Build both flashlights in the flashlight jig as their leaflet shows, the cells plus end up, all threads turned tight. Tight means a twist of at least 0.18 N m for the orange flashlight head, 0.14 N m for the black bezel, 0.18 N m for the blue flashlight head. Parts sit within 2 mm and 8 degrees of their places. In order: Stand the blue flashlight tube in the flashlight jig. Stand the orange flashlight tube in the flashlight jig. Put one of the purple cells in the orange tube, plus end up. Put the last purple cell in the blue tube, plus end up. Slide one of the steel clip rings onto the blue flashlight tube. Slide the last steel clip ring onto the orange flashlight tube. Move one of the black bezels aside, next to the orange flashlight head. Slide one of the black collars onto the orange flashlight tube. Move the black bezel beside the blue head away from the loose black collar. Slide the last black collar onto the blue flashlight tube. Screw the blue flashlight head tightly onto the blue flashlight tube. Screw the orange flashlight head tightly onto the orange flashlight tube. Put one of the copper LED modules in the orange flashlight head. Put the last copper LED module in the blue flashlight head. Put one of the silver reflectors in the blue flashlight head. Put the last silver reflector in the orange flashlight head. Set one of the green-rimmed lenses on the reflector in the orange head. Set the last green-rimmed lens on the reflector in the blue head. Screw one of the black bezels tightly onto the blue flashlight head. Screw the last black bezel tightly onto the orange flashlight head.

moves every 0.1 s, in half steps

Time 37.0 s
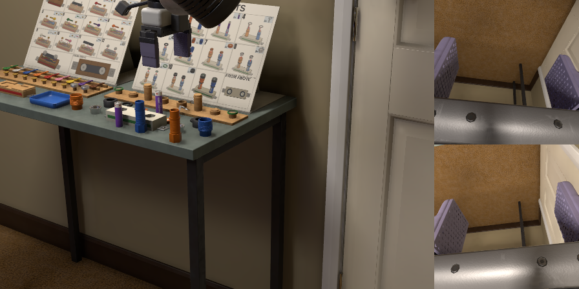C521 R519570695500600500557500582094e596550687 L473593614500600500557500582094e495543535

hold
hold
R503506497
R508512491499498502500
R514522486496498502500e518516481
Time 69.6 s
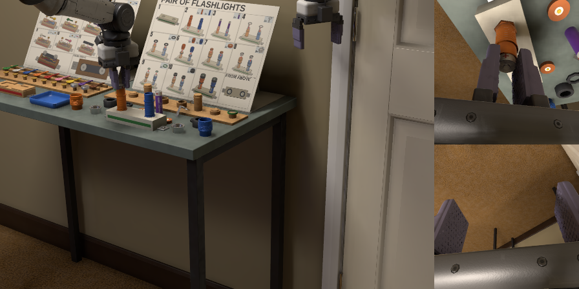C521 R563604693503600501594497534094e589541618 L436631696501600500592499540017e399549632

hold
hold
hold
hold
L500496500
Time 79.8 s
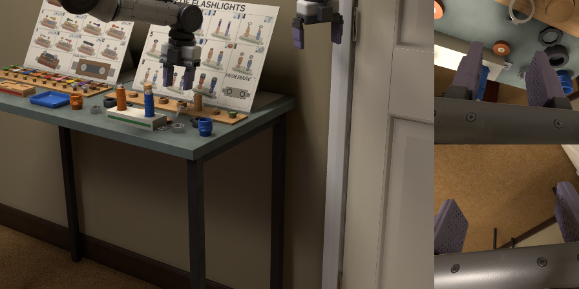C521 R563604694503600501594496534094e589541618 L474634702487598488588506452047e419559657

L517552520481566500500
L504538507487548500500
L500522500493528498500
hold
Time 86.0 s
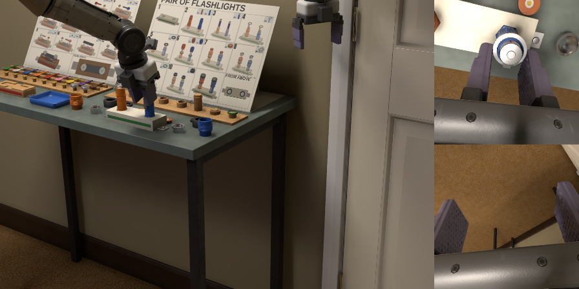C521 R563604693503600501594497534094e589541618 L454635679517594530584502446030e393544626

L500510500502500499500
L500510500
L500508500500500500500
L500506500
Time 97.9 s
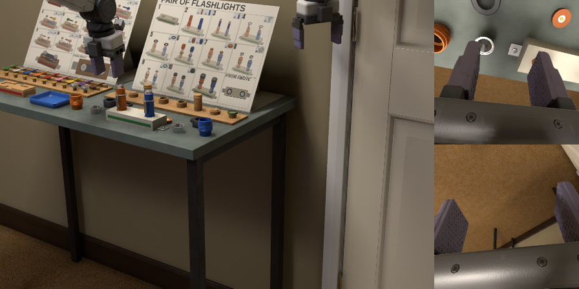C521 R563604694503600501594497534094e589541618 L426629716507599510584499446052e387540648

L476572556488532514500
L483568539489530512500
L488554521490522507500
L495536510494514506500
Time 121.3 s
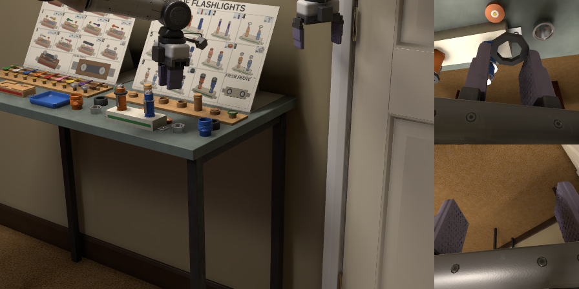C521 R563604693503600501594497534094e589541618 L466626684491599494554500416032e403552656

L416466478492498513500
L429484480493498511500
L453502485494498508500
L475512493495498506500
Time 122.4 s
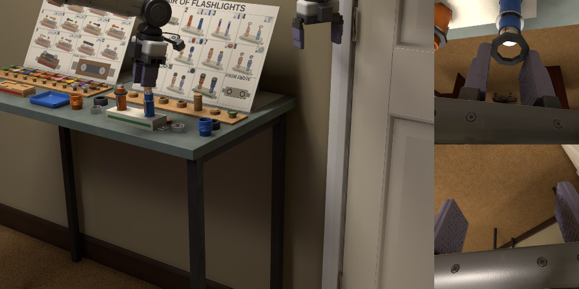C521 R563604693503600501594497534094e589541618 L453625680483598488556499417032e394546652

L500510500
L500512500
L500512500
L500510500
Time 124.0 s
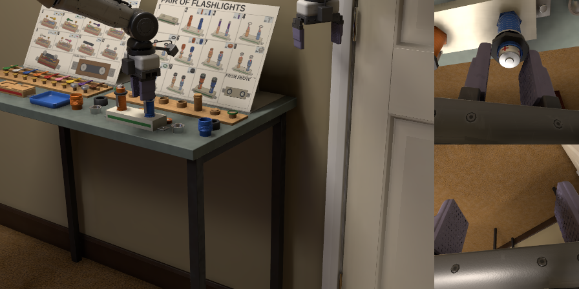C521 R563604693503600501594497534094e589541618 L452633680500600500555500416032e391544646

L500510500
L500506500
hold
hold
L500500500500500500519
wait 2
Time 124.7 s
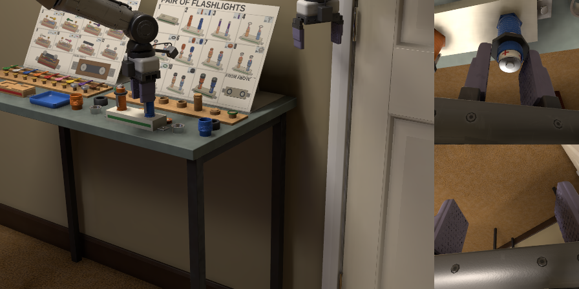C521 R563604693503600501594497534094e589541618 L452634680500600500555500416032e392545646

hold
hold
hold
hold
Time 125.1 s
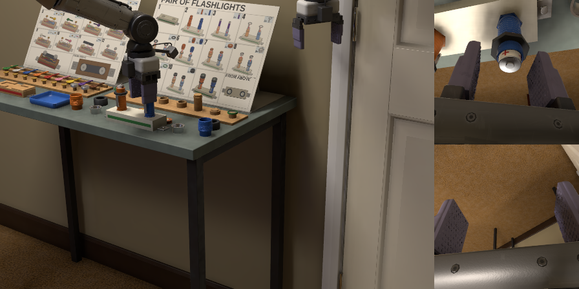C521 R563604693503600501594497534094e589541618 L452634680500600500555500416051e392545646

hold
L500498500
L502486499500498500500
L502470499500496500500
L511446494500486500500e484488497
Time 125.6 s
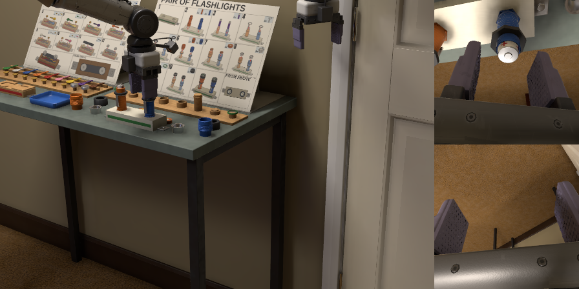C521 R563604693503600501594497534094e589541618 L453629680500600500557500418051e391544645

L524428490500474500500
L552440479500460500500
L580468469500448500500
L597502461500444500500
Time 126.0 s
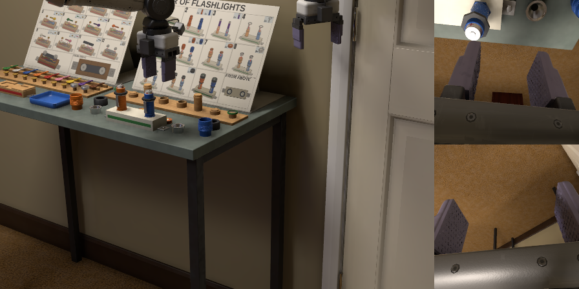C521 R563604693503600501594497534094e589541618 L466619675500600500580500440051e394547641

L597528461500442500500
L591550463500442500500
L586560467500444500500
L569560472500446500500e583532465
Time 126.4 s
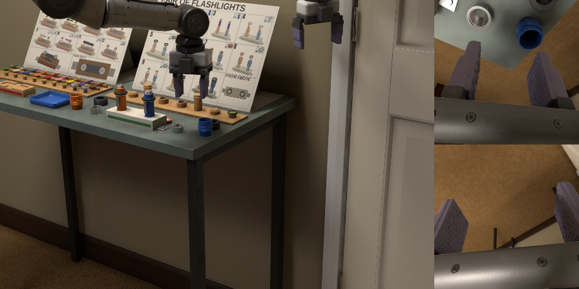C521 R563604693503600501594497534094e589541618 L485630667500600500598500480051e414558632

L552554478500448500500e568522470
L531542486500460500500
L517530493500476500500
L506514498502488499500
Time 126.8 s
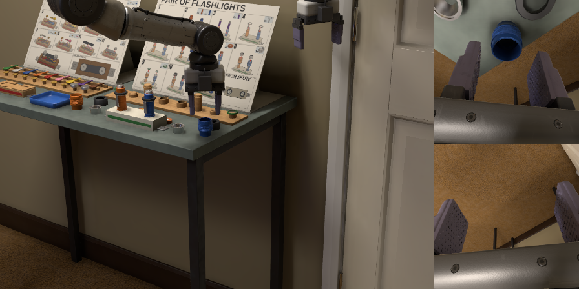C521 R563604693503600501594497534094e589541618 L491639665500600500600500506051e425562627

hold
L500500500500500500500
hold
L500502500
L500512500
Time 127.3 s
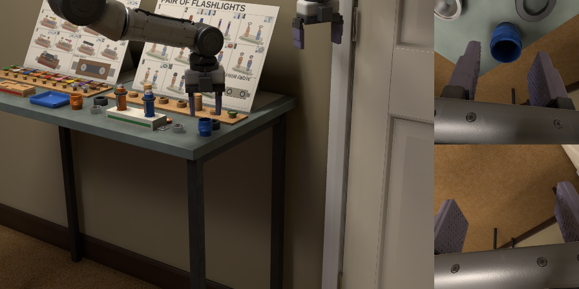C521 R563604693503600501594497534094e589541618 L491639665500600500600500506051e426562627

L498524501
L498532501
L500536500
L500532500
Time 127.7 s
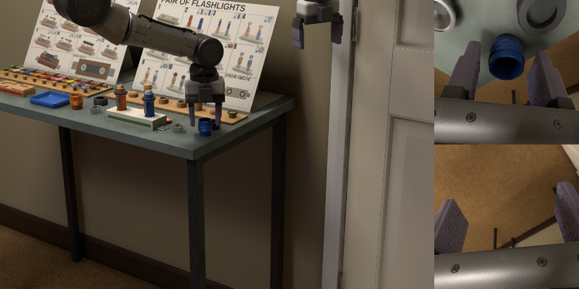C521 R563604693503600501594497534094e589541618 L491646665500600500600500506051e428563628

L500524500
L498512501
L500504500
hold
hold
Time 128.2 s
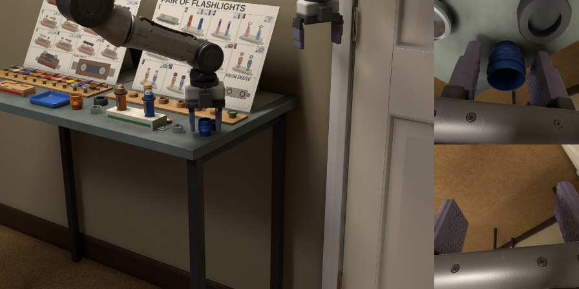C521 R563604693503600501594497534094e589541618 L491649665500600500600500506051e429563628

L500500500500500500460
L500500500500500500460
L500500500500500500460
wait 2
L500500500500500500460
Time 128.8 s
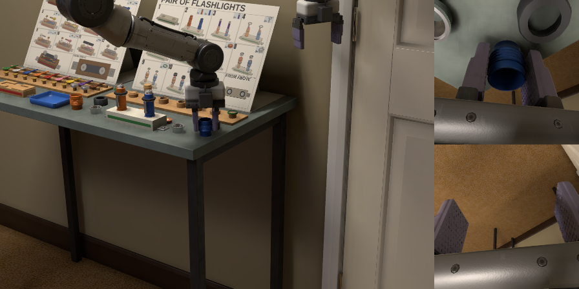C521 R563604693503600501594497534094e589541618 L491649665500600500600500506035e429563628

L500500500500500500490
L500500500500500500490
L500498500500500500490
L498486501
L494468502500496500500
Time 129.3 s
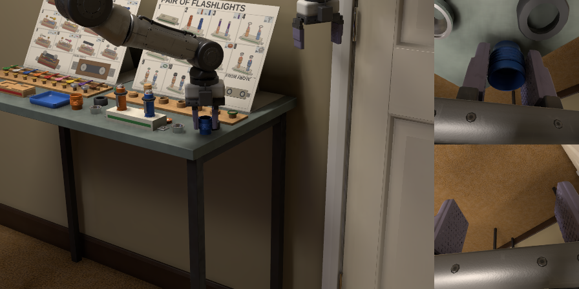C521 R563604694503600501594497534094e589541618 L491647665500600500600500506035e429563628

L478444509499480496500e464488486
L457424522498460492500e449480476
L432422532495436491500e443474465
L418428538493418490500e446470462
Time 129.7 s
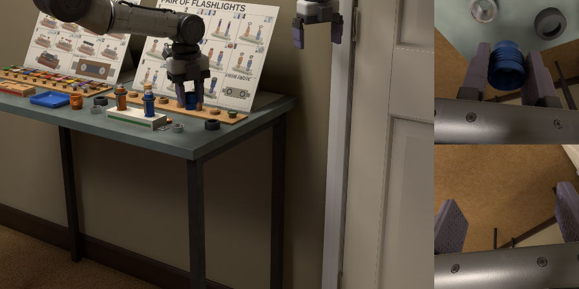C521 R563604693503600501594497534094e589541618 L480631670506600498591495542035e419559623

L409438545490412488500
L404446549488410489500
L409462543486412490500
L420476538486418490500
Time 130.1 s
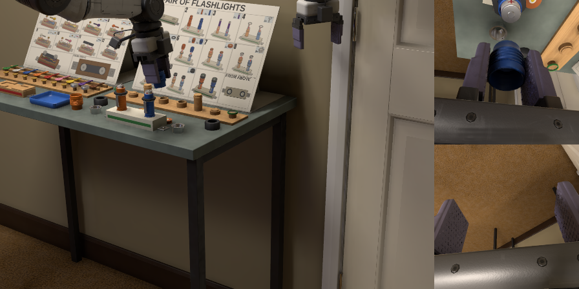C521 R563604693503600501594497534094e589541618 L461621679516599496545496589035e411553616

L444494528487436493500
L469508516491458497500
L490510507496480499500e501502502
L496504501
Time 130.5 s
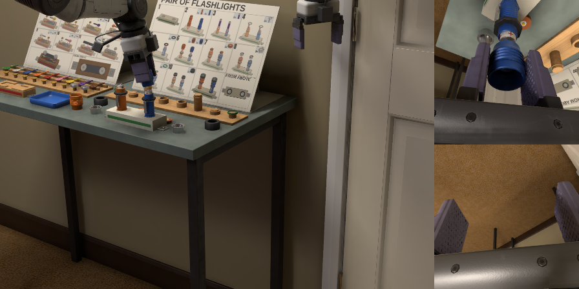C521 R563604693503600501594497534094e589541618 L455622682520598495520501598035e411553614

hold
hold
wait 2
L500502500
L501508502
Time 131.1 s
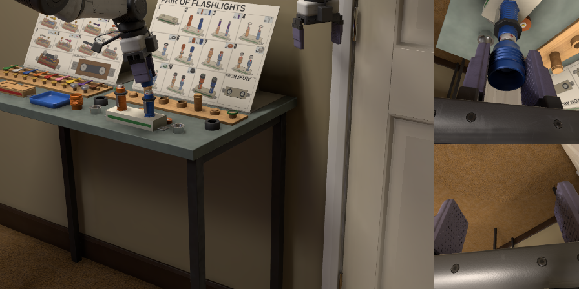C521 R563604693503600501594497534094e589541618 L454622682520598496520500598035e410553615

L501510502
L500510500
L499510498
L500512500499500498500
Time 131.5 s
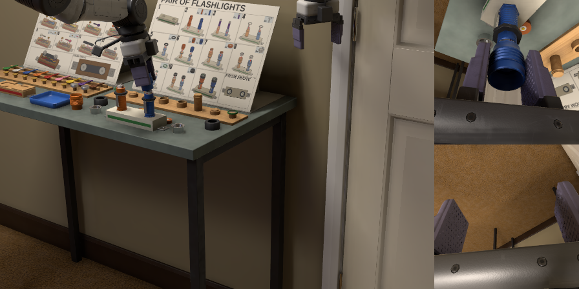C521 R563604693503600501594497534094e589541618 L454624682520598495520500598035e411553615

L500512500
L500510500
L502508499
hold
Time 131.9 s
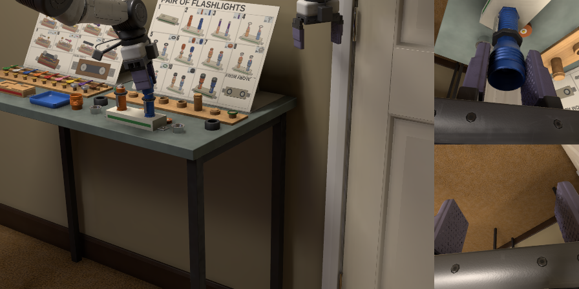C521 R563604693503600501594497534094e589541618 L455627682521598495520500598035e412554615

L504502499501500502500
L504502499503500510500
L506504498504500520500
L504508499506500525500
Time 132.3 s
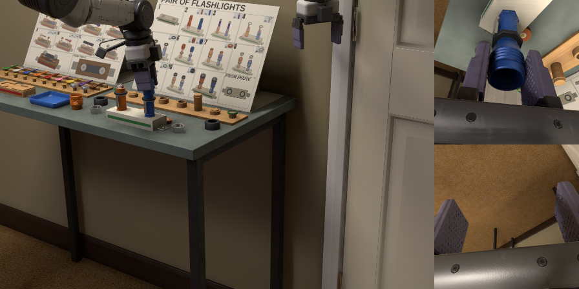C521 R563604693503600501594497534094e589541618 L455627682511599498520500598035e414555615

L503508501506500527500
L500508500503500518500
L502506499
L497504499
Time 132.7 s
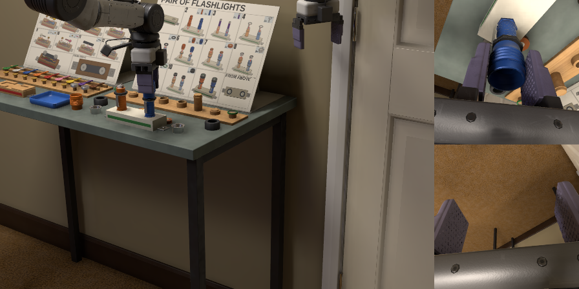C521 R563604693503600501594497534094e589541618 L456629682501600500520500598035e418556615

L500502500500500500500
hold
L500500500
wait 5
L500500500500546500500
L500500500500592500500
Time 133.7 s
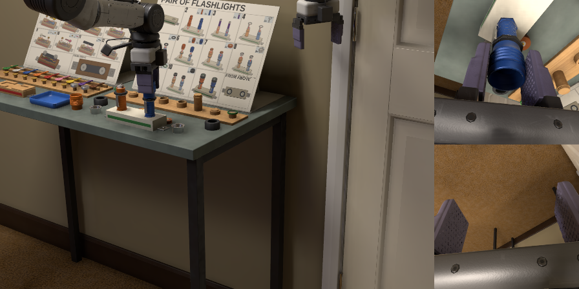C521 R563604693503600501594497534094e589541618 L456629682500600500533500594035e416556616

L498500501500608500500
L500500500500608500500e443482553
L500500500500608500500
L500500500498610501500
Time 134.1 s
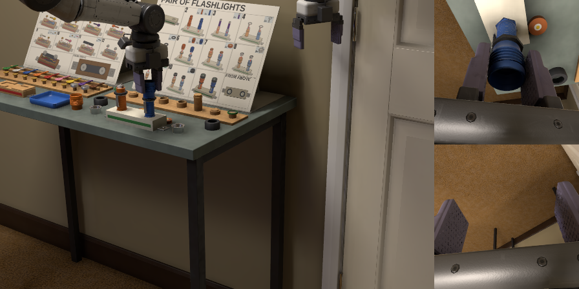C521 R563604694503600501594497534094e589541618 L456629682500600500591500541035e404552627

L500500500498610501500
L500500500500610500500
L500500500500608500500e469480556
L500500500500608500500
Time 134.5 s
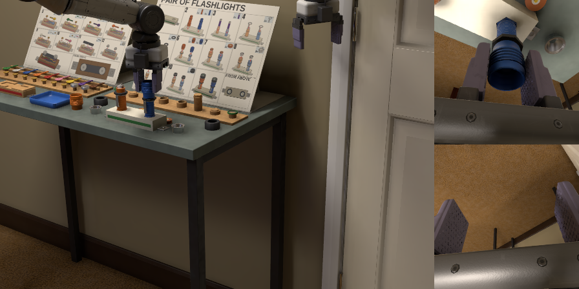C521 R563604693503600501594497534094e589541618 L456629682500600500592500460035e396548638

L500500500498608501500
L500500500500610500500
L500500500500610500500
L500500500500608500500e484480557
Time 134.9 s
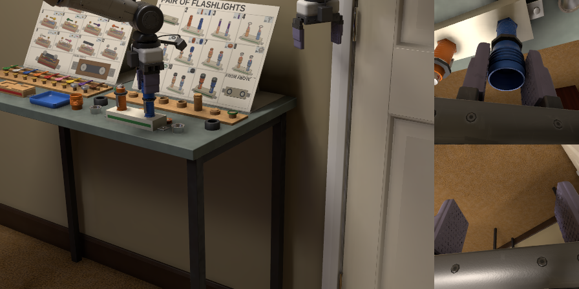C521 R563604693503600501594497534094e589541618 L456629682500600500533500406035e392544649

L500500500500608500500
L500500500500610500500
L500500500500610500500
L500500500500608500500
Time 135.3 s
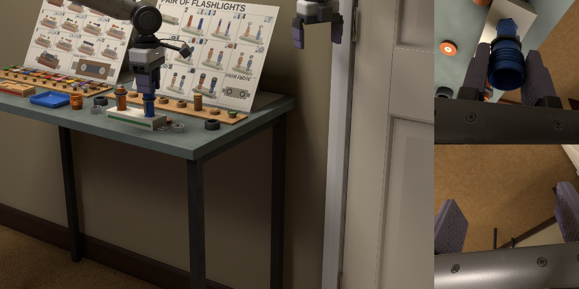C521 R563604694503600501594497534094e589541618 L456629682500600500454500411035e389540662

L500500500500608500500e502478566
L500500500500610500500
L501500502500610500500
L500500500501608502500e511482549
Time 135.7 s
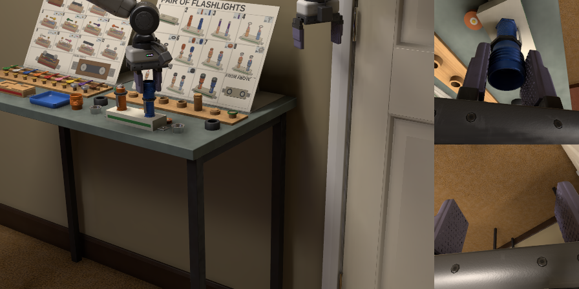C521 R563604693503600501594497534094e589541618 L456629682500600501403500474035e390534676

L500500500501608502500e506494519
L500500500498610501500e500500500
L500500500498610501500e500500500
L500500500500608500500e504496511
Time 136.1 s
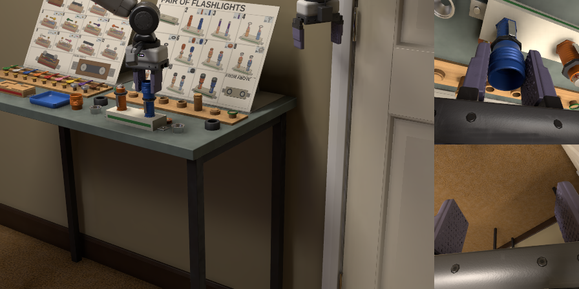C521 R563604693503600501594497534094e589541618 L456629682500600500415500553035e391533678

L500500500500608500500
L501500502500610500500
L501502502500610500500e532472574
L500502500500602500500
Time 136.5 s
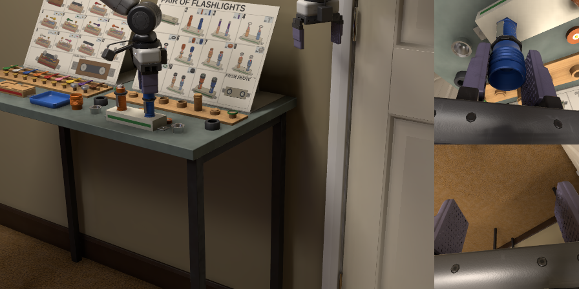C521 R563604694503600501594497534094e589541618 L456629682500600500481500598035e395528691

L500500500500564500500
hold
L500500500500502500500
hold
L500500500500500500510
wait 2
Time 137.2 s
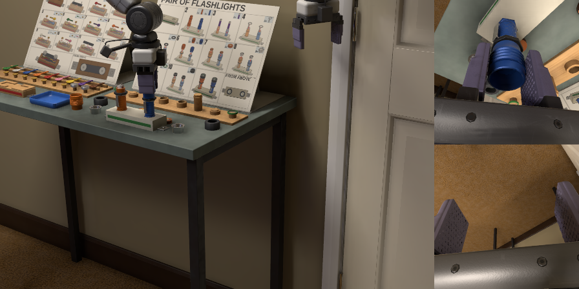C521 R563604693503600501594497534094e589541618 L456629682500600500510500600035e398526697

hold
hold
hold
L500500500500492500500
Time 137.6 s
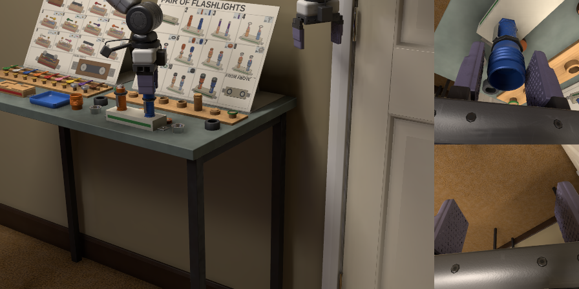C521 R563604693503600501594497534094e589541618 L456629682500600500510500600045e398526697

L500502500500456500500
L502502499500416500500
L499500498500398500500
L500500500500394500500
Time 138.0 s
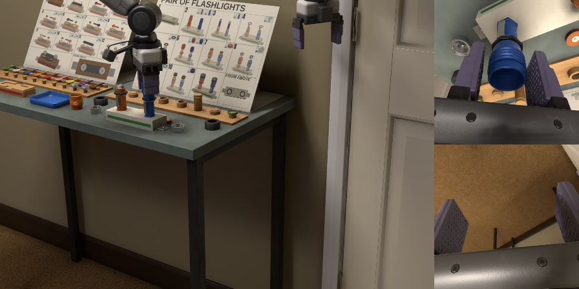C521 R563604693503600501594497534094e589541618 L456629682500600500458500591045e393530686

L500500500500394500500
L500500500503394501500
L500500500503394501500
L500500500500394500500
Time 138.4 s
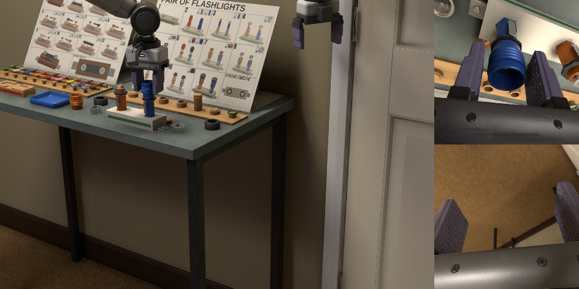C521 R563604693503600501594497534094e589541618 L456629682500600500406500533045e390536671

L500500500500394500500
L500500500502394499500
L502500499502394499500
L500500500500394500500
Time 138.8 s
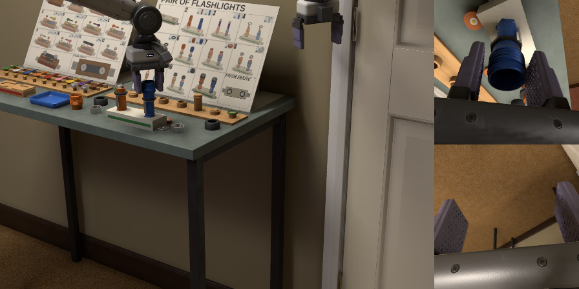C521 R563604693503600501594497534094e589541618 L456629682500600500411500455045e390541657

L501500502500394500500
L500502500501394502500
L500502500501394502500
L500500500502394499500
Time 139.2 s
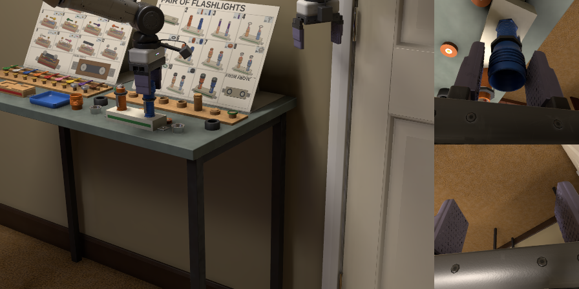C521 R563604693503600501594497534094e589541618 L456629682499600500470499404045e393546646

L500500500502394499500
L500500500500394500500
L502500499500394500500
L502500499500394500500
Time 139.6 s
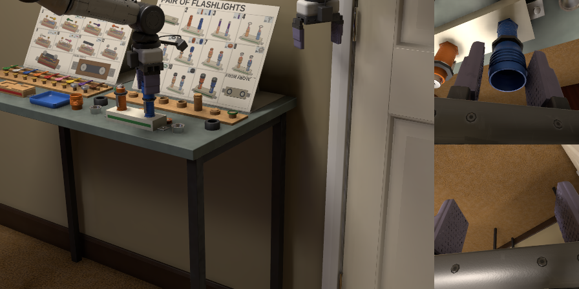C521 R563604694503600501594497534094e589541618 L456629682500600500548500412045e399550634

L500500500501394502500
L500500500501394502500
L500500500500394500500
L500500500502394499500
